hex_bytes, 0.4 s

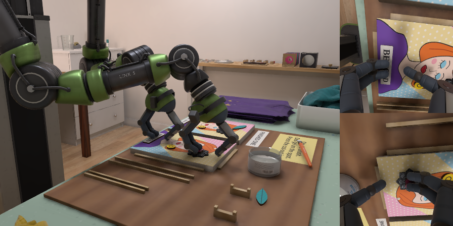R 94 290 701, 0 100 0, -88 0 48, 39, tips 0 -29 129, 12 28 130, -12 27 129. L -27 295 824, 0 100 0, 87 0 -49, 27, tips 0 22 129, 12 -21 130, -12 -21 130. Base. Camera 1101, 0 25 97, 100 0 0

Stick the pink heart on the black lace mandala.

80C7E667C7F77FB7F7AE780080080080080080080080D8058187FA617800800800C6280080C8068007F980E8007F980E800800800
